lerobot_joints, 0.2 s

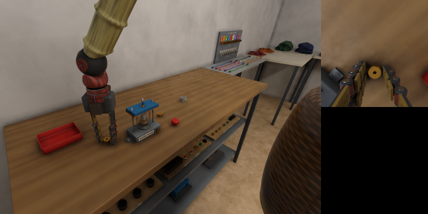R joints -41 51 28 64 0 36 -112, 548 457 22, 1 0 -100, 44 90 0, 34. Torso joints 380. Camera 52 501 409, 77 -42 -49, -47 -88 1
{"j1.pos": -41.4, "j2.pos": 51.2, "j3.pos": 28.1, "j4.pos": 64.1, "j5.pos": -0.1, "j6.pos": 35.9, "j7.pos": -112.4, "grip.pos": 26, "t1.pos": 379.6}

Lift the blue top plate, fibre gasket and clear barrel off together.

{"j1.pos": -41.5, "j2.pos": 50.9, "j3.pos": 28.1, "j4.pos": 64.3, "j5.pos": -0.2, "j6.pos": 35.9, "j7.pos": -112.3, "grip.pos": 26, "t1.pos": 379.6}
